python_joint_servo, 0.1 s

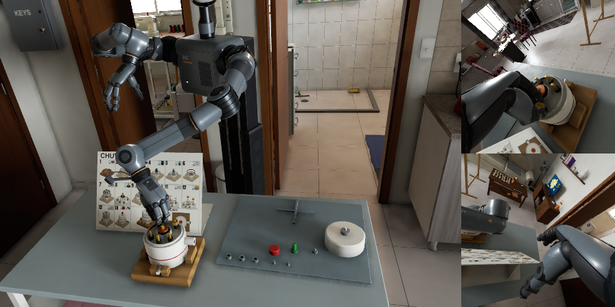R joints 92 48 -59 104 -111 94 -108, 505 25 1291, 0 0 -100, 100 0 0, 96, tips 17 -13 122, 29 106 123, 6 107 125, -18 107 121. L joints 68 44 -85 70 59 -93 135, 662 313 1000, 0 0 -100, 1 -100 0, 11, tips 18 -33 123, 25 -59 124, 6 -61 125, -13 -40 65. Torso joints 806. Camera 1138 1142 1717, -63 -61 -48, -66 74 -8
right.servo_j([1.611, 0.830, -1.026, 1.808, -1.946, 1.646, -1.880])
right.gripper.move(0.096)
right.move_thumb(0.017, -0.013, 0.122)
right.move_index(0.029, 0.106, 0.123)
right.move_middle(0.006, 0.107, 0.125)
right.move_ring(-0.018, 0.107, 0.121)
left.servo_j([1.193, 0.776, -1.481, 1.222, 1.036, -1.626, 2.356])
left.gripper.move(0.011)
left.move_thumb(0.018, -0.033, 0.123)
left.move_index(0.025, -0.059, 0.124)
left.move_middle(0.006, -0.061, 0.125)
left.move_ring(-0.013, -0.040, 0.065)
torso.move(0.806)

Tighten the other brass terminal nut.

right.servo_j([1.611, 0.828, -1.027, 1.808, -1.947, 1.646, -1.879])
left.servo_j([1.177, 0.965, -1.550, 1.488, 0.878, -1.380, 2.095])
left.gripper.move(0.000)
left.move_thumb(0.018, -0.046, 0.119)
left.move_index(0.025, -0.054, 0.123)
left.move_middle(0.006, -0.052, 0.122)
left.move_ring(-0.013, -0.040, 0.062)
